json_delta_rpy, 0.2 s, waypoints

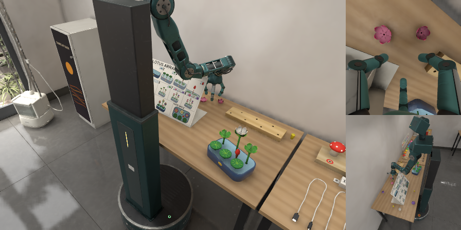R 431 -118 96, -4 -3 -100, -6 -100 3, 77, tips 0 -47 152, 41 23 152, -41 24 152. Base. Camera -657 -674 845, 62 50 -61, 63 -77 1

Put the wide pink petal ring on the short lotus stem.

{"arm": {"position": {"x": 25.1, "y": 59.9, "z": -25.9}, "rotation": {"roll": 0.2, "pitch": -1.1, "yaw": 29.9}, "thumb": {"thumb_x": 0.0, "thumb_y": 0.6, "thumb_z": -0.1}, "index": {"index_x": -0.8, "index_y": -0.2, "index_z": 0.0}, "middle": {"middle_x": 0.9, "middle_y": -0.3, "middle_z": 0.0}}}
